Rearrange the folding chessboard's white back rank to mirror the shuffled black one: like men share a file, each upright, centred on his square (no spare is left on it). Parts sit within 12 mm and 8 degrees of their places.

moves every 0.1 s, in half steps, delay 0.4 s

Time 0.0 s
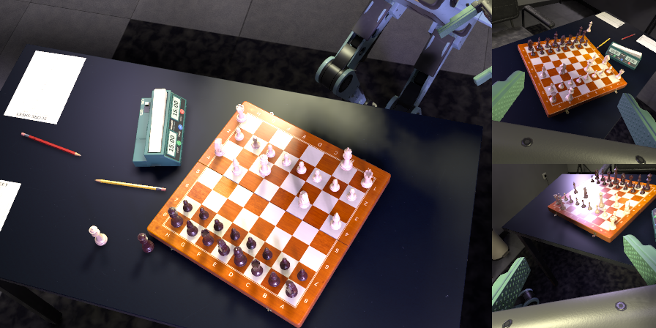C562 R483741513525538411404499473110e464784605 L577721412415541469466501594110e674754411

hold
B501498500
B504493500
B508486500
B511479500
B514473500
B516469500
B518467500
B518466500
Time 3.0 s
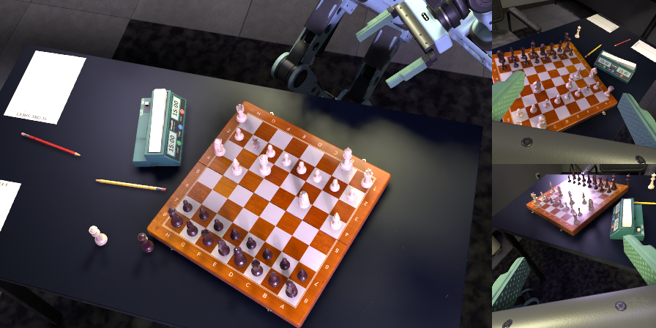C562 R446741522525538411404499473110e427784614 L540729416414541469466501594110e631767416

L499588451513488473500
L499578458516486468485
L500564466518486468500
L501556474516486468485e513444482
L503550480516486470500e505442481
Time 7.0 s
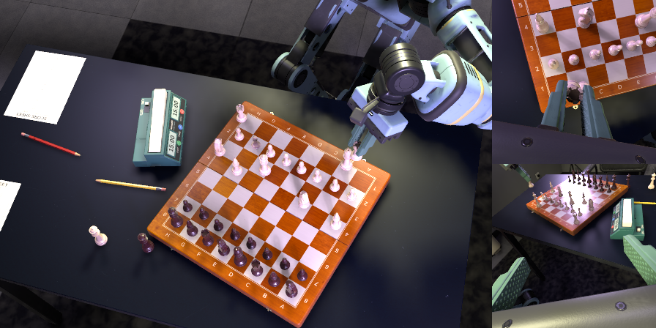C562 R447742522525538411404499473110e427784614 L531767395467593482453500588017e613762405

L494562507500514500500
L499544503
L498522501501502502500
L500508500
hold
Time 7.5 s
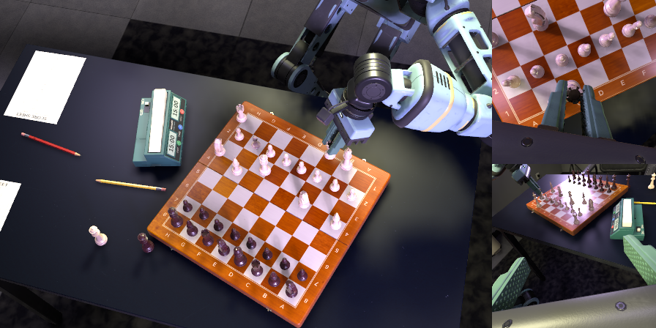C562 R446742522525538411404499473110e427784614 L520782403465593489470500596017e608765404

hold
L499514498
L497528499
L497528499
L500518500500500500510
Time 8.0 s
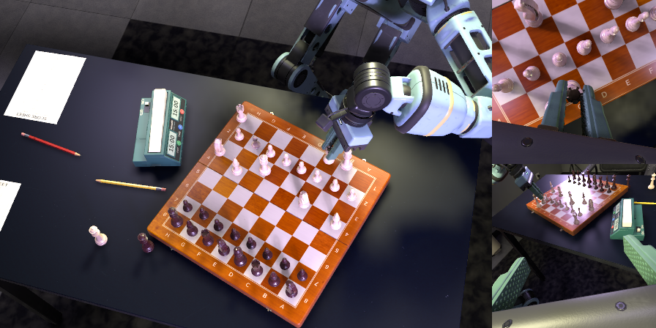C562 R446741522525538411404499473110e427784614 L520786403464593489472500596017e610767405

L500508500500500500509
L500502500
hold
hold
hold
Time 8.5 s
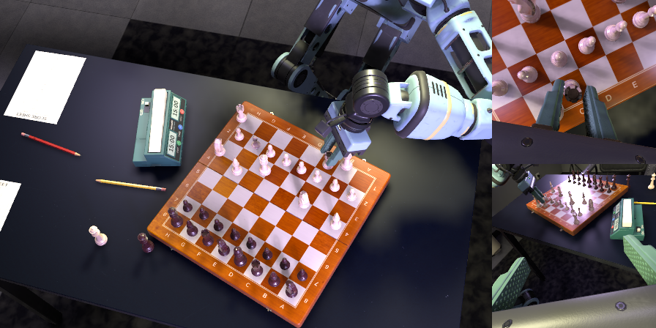C562 R446741522525538411404499473110e427784614 L520792403464593490472500596027e611769406

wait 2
L500482500
L502462499
L506446498500488500500
L514442497500476500503
L526450494499470498500
L536462493499468498503
L540484491500472500500
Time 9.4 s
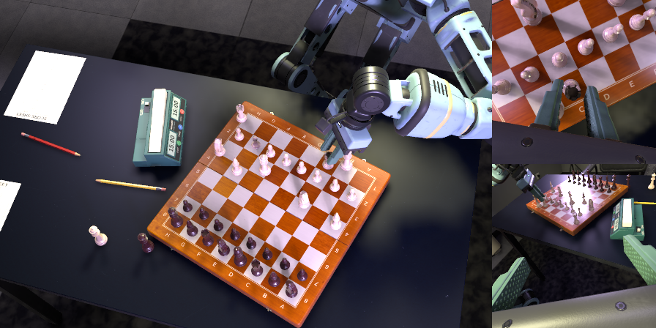C562 R447741522525538411404499473110e427784614 L520789402464593489472500596026e610768405

L534504493500482500500
L520508497500490500500
hold
hold
hold
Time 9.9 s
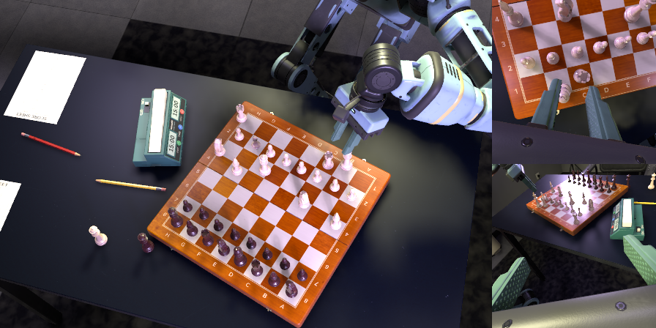C562 R446741522525538411404499473110e427784614 L526776401467593481451500587030e612763405

L500524500
L501548502
L503554501
L501546502
L501534502
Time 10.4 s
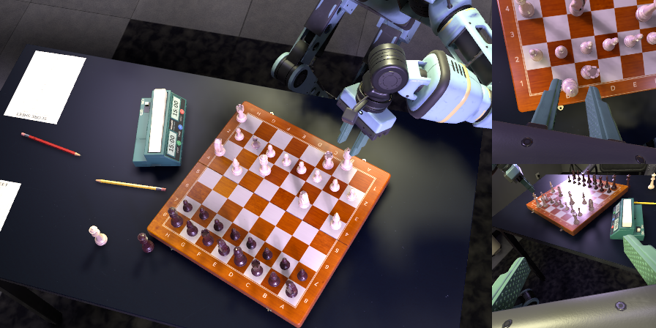C562 R446741522525538411404499473110e427784614 L529778401468593479445500584030e615762406

L500520500
L500510500
hold
hold
L500498500500500500470
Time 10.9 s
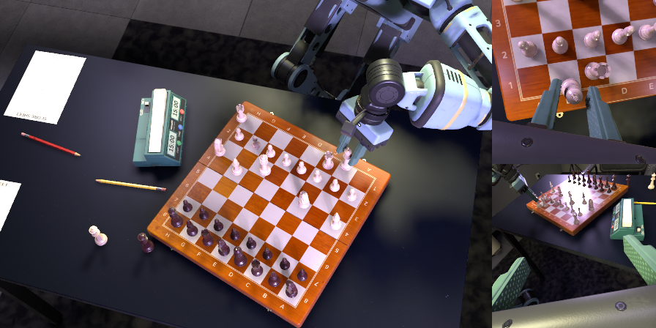C562 R446741522525538411404499473110e427784614 L529789401469593479445500584030e619765409

hold
hold
hold
L500498500
L500482500
L499464498
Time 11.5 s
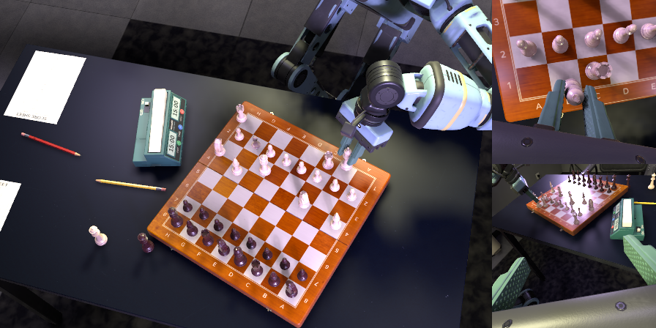C562 R446741522525538411404499473110e427784614 L529791401469593479445500584018e620765409

L496440500500498500500e480484486
L491424504500494500500
L473422513500492500500e432476473
L450432521502490499500e418462469
L433470528500488500500e424454475
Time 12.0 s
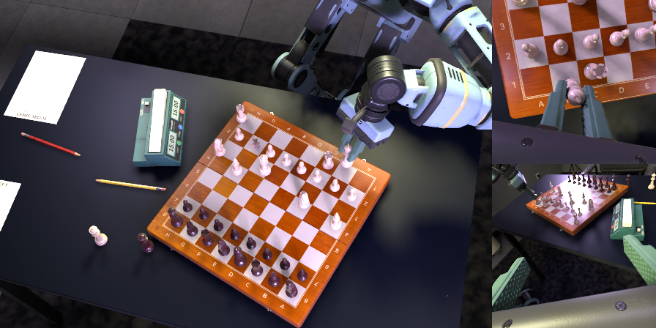C562 R447741522525538411404499473110e427784614 L529785401468593479445500583018e618765408

L428512530500488500500e433472483
L445550523500490500500e453504490
L466568513500492500500e475524497
L487564505500494500500
L497546503
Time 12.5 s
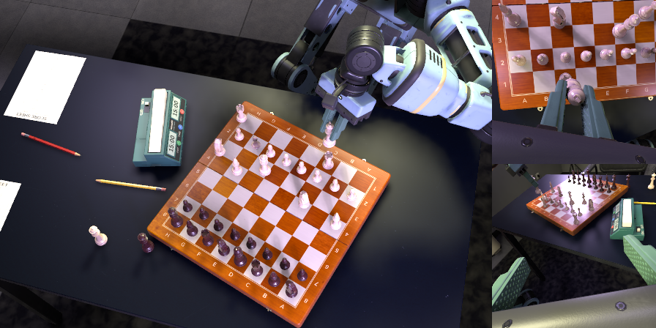C562 R446741522525538411404499473110e427784614 L518771406471593477438500578018e602756401

L501522502499498503500
hold
L500500500500500500500
hold
L500504500
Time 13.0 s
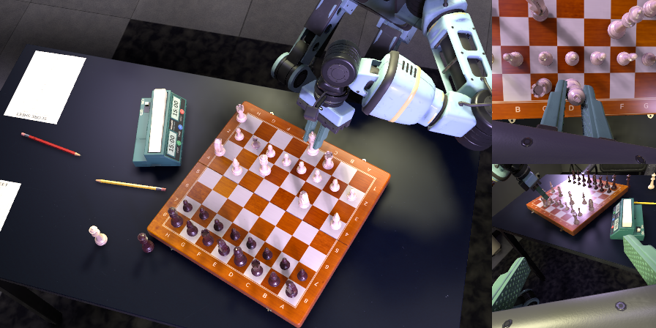C562 R447741522525538411404499473110e427784614 L511785408472593475433500574018e595760400

L500516500
L501528502
L501528502
L500518500500500500510
L500508500500500500509
hold
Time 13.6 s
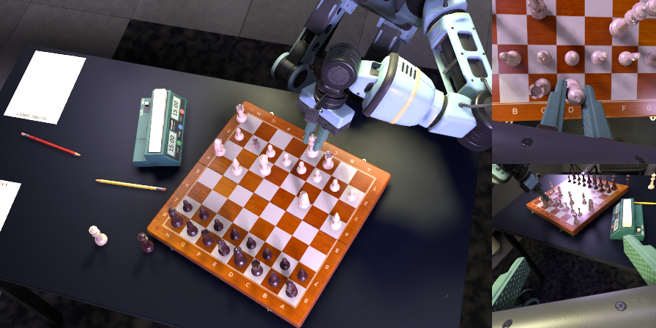C562 R446741522525538411404499473110e427784614 L511787409472593475433500574018e596761401

hold
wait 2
L499482498
L499462498
L494440500500502500500
L485428499500504500500
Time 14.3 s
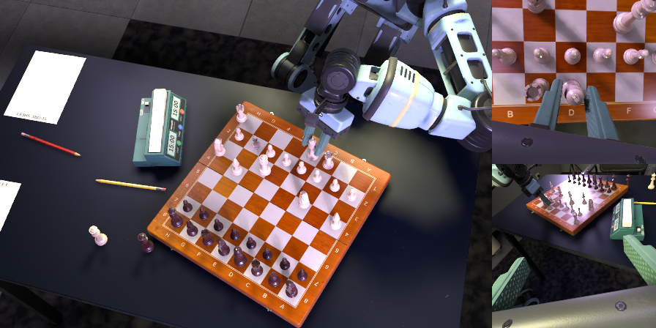C562 R446741522525538411404499473110e427784614 L511791409472593475433500574027e597763401

L454442492499506503500
L422468487499506503500e423484495
L403488486498506501500e416488498
L398496485496506501500
L398502485497508503500
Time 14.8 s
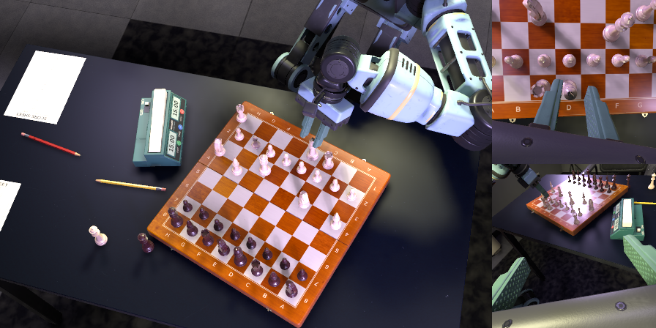C562 R447741522525538411404499473110e427784614 L510779408472593475434500575027e593758400

L400506485497508503500
L409516486497506503500
L420526488497506503500
L445534491
L473532495499502503500
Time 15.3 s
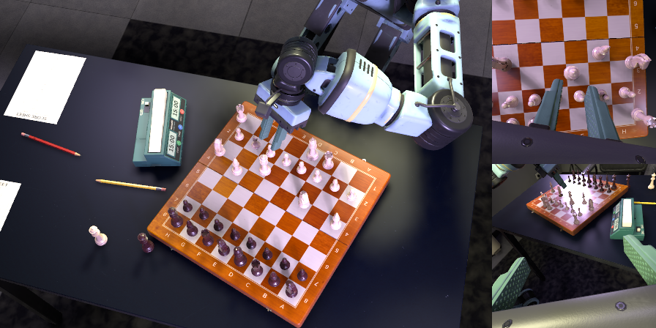C562 R446742522525538411404499473110e427784614 L485775405469592476439500579027e571756400

L489522498
L497508499
hold
hold
L502520499
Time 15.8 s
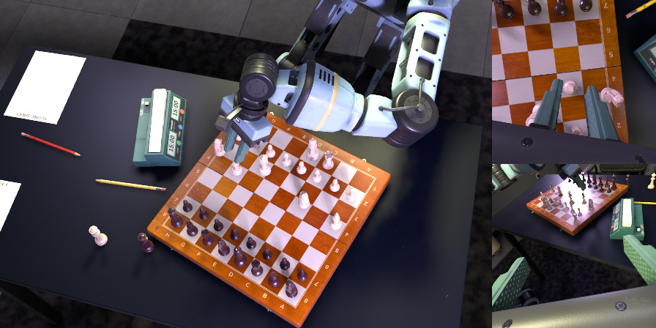C562 R446742522525538411404499473110e427784614 L468781402466591476442500582027e558758403

L503540501
L501548502
L499542503
L500530500
L500518500
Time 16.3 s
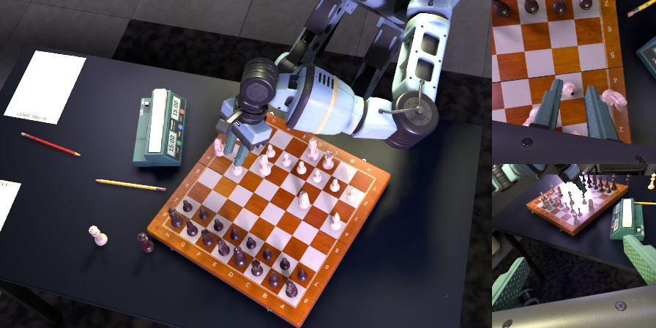C562 R446741522525538411404499473110e428784614 L468785402466591476442500582027e558759403

L500508500
hold
hold
L500500500500500500473
hold
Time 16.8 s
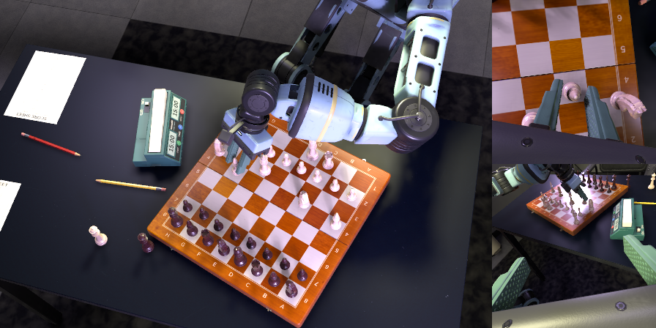C562 R446741522525538411404499473110e428784614 L468793402466591476442500582027e560764403

hold
hold
hold
hold
L500490500
L501476502
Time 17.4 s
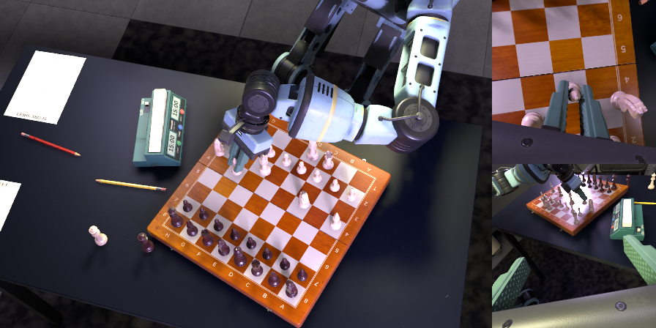C562 R446741522525538411404499473110e428784614 L468793402466591476442500582014e560764403

L505458509
L513442518
L525440533500502500500
L539450551
L549472567e519484493
L554492574
L551516571502502499500
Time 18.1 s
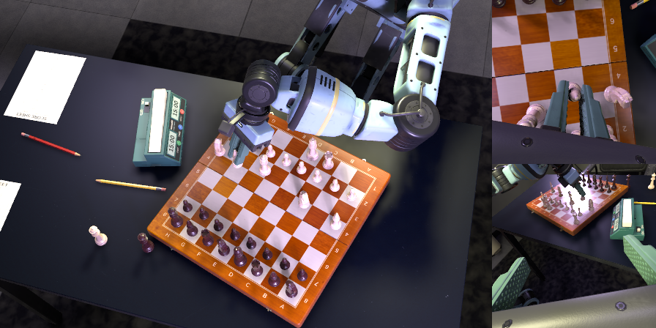C562 R446742522525538411404499473110e428784614 L469785404466591476442500582014e560761403

L541534557
L528544541
L515542522
L505530509
L503514501
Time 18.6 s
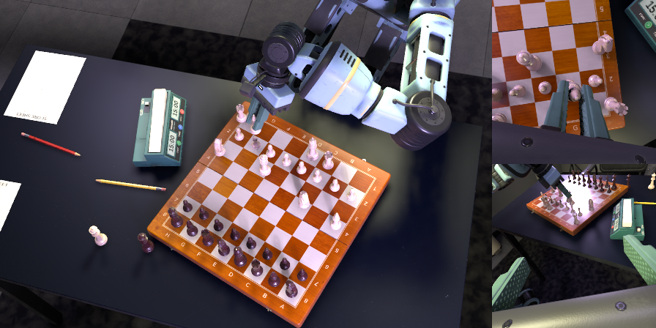C562 R446741522525538411404499473110e427784614 L480778419465590476443500582014e564758401

L500504500500502500500
L500500500
hold
L500508500
L498524501
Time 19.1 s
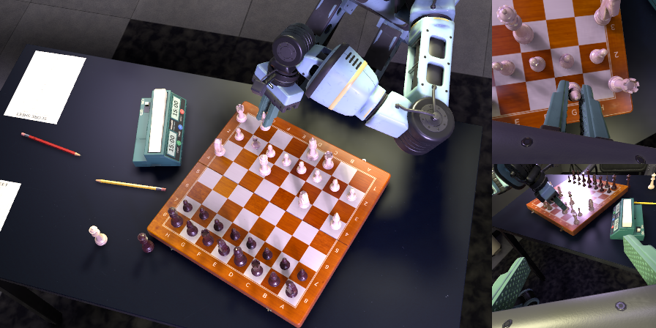C562 R446741522525538411404499473110e427784614 L485788427465591477444500583014e567763401

L496530501
L498522501
L500512500500500500510
L500506500500500500509
hold
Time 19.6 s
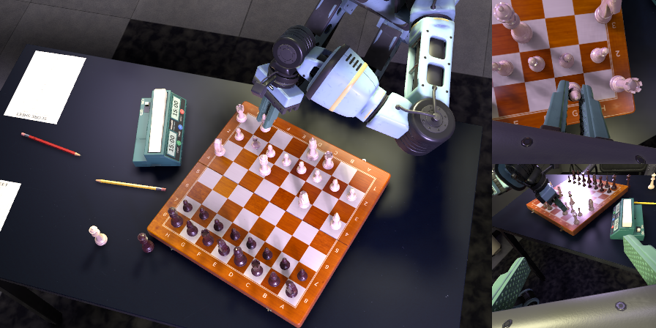C562 R446741522525538411404499473110e427784614 L485789427465591477444500583014e567765401

hold
hold
hold
L500484500
L500464500
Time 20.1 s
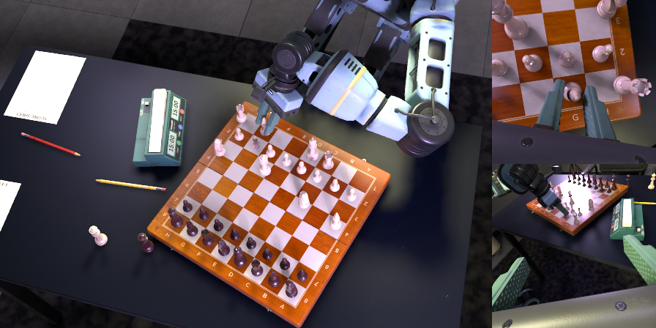C562 R446741522525538411404499473110e427784614 L485793427465591477444500583023e568767402

L498444501500504500500
L491434505499506498504e484456498
L470444522501508497500e462440506
L449464539501512497505e445450513
L442496546501514497500e440480517
L449522541501512497500
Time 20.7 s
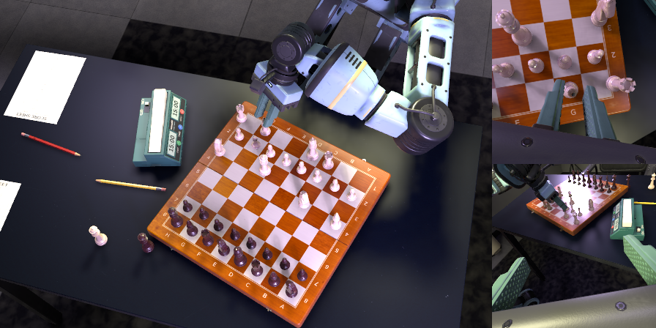C562 R446741522525538411404499473110e427784614 L485787427465591477445500584023e566763401

L467532525502508499500
L485532512
L497520503
hold
L500502500
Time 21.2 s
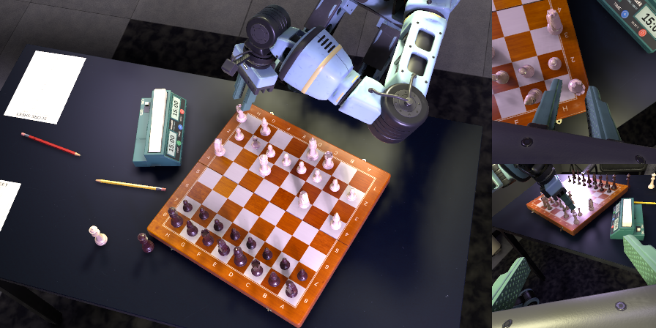C562 R446742522525538411404499473110e427784614 L472781437465592482455500589029e553755404

hold
hold
hold
L500518500
L500534500
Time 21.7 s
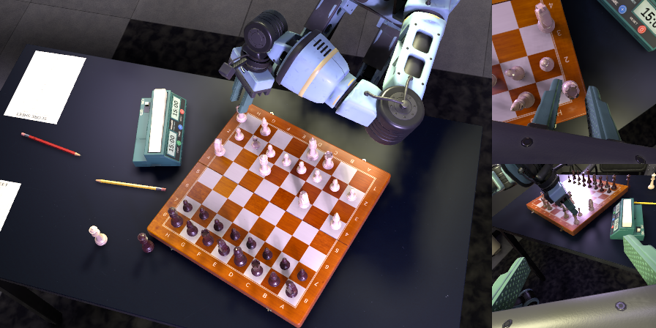C562 R446741522525538411404499473110e427784614 L471785438464592483456500590029e552757405

L500534500
L499522498
hold
hold
L500500500500502500471
hold
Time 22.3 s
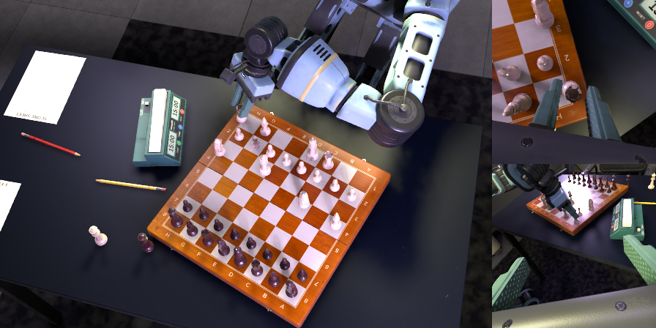C562 R446742522525538411404499473110e427784614 L471790437464592483456500590029e552760405

L500500500500500500500
hold
L500496500
L500480500
L503460497
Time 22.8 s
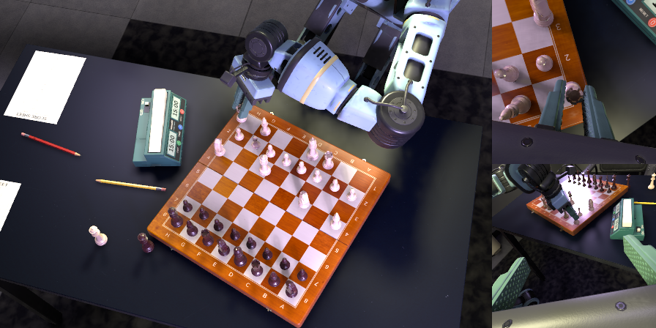C562 R446741522525538411404499473110e427784614 L471792437464592483456500590017e553761405

L512436491500498500500
L521418483500496500500
L541420467500494500500
L561440453499494498500e564450482
L575472444499494498500e590460478
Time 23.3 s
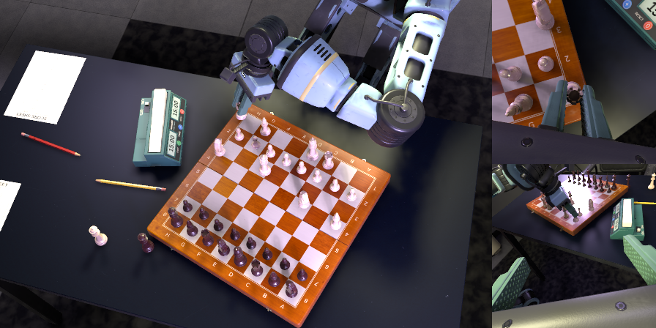C562 R446741522525538411404499473110e427784614 L471787437464592483456500590017e553759405

L575506444500494500500e597496480
L560548456e580530486
L537572473502496499500e557538493
L517568487
L507548495500498500500
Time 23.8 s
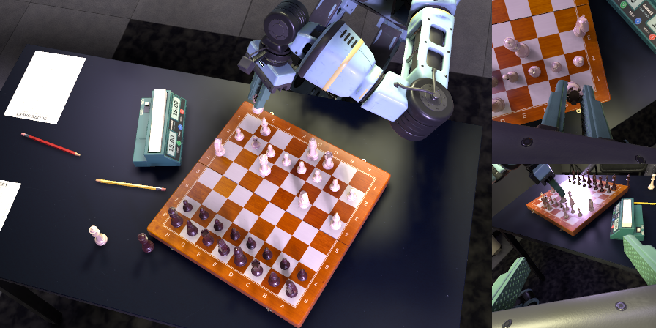C562 R446741522525538411404499473110e428784614 L484771428465592481452500588017e565748401

L502528499
L500508500
hold
hold
L501514502
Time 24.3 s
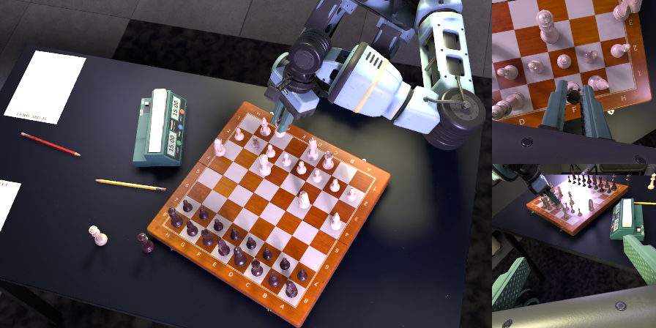C562 R446741522525538411404499473110e427784614 L494785421466592480449500586017e579755399

L501528502
L501528502
L501518502500500500510
L500510500500500500509
hold
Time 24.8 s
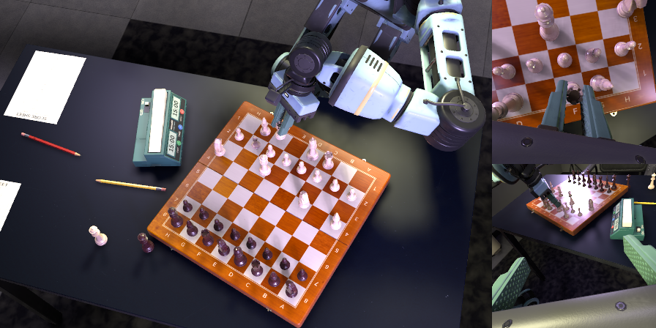C562 R446741522525538411404499473110e427784614 L494788421466592480449500586017e580757399

hold
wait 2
L500478500
L498456494500498500500
L487442477498496501500
L476440454498494501503
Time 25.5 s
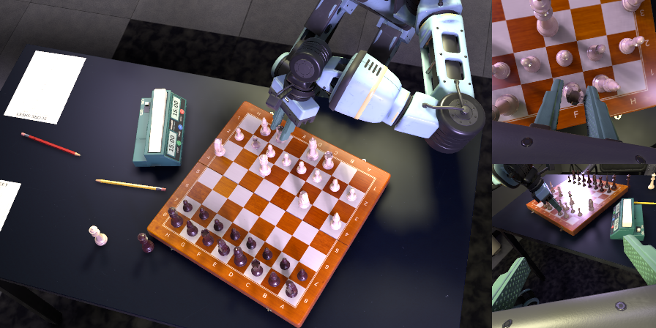C562 R446741522525538411404499473110e427784614 L494792421466592480449500586026e580759399

L465458432498492501500
L459484420499490503500
L465504432499492503500e485496501
L478510453
L489506476498498501500
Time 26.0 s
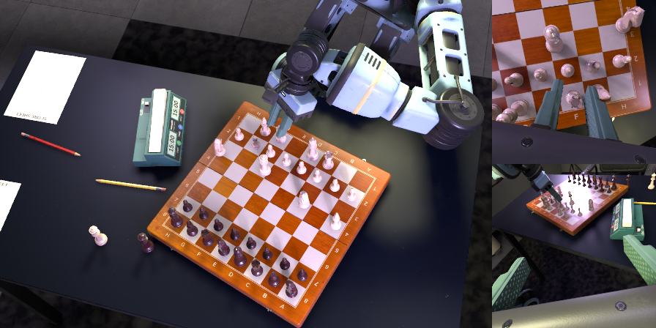C562 R447741522525538411404499473110e427784614 L491780416466592479447500585027e578754399

hold
hold
L500500500
L500504500
L500522500
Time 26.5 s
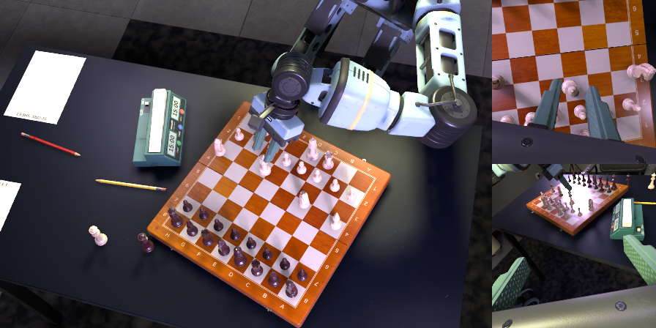C562 R446741522525538411404499473110e427784614 L484780401466591476442500582029e574753399

L500540500
L500546500
L500542500
L500528500
L500516500
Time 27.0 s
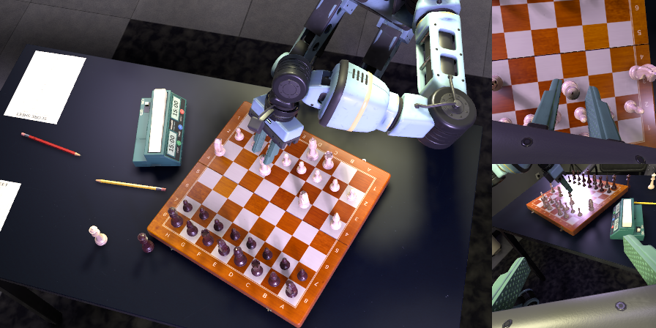C562 R446741522525538411404499473110e427784614 L484783401466591476442500581029e575754399

L500508500
hold
hold
L500500500500500500471
hold
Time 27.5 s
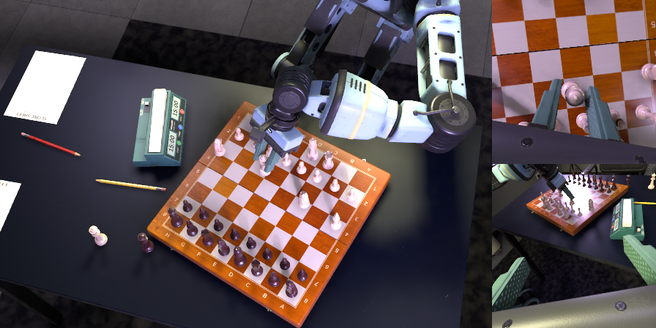C562 R446741522525538411404499473110e427784614 L483790401466591476442500581029e576758400

hold
hold
L500496500
L501482502
L498466507
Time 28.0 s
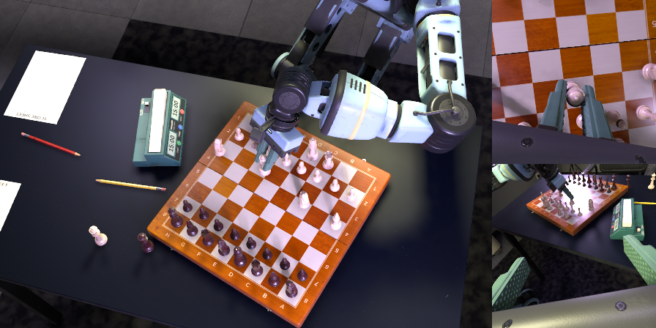C562 R446741522525538411404499473110e427784614 L483791401466591476442500581018e576759400

L495448521
L491438538
L487446561500498500500
L483462579e452472508
L479482591500498500500e447476512
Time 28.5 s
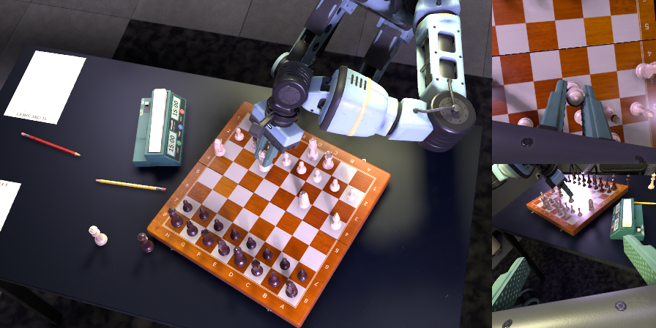C562 R447741522525538411404499473110e427784614 L483787402466591476442500581017e575757399

L480500593
L483522579502498499500
L487544561502498499500
L492544535
L498538516
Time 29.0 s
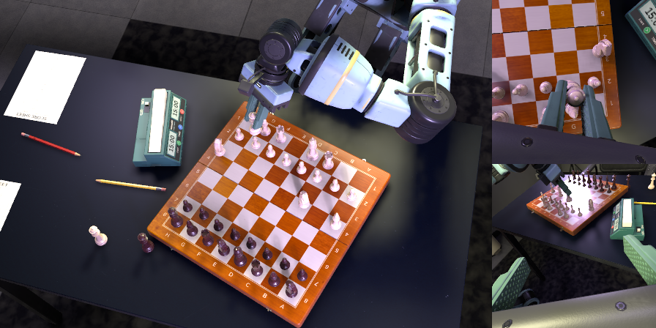C562 R446741522525538411404499473110e427784614 L479775422466591475441500581017e564750401

L500522504
hold
L500500500
hold
L500504500
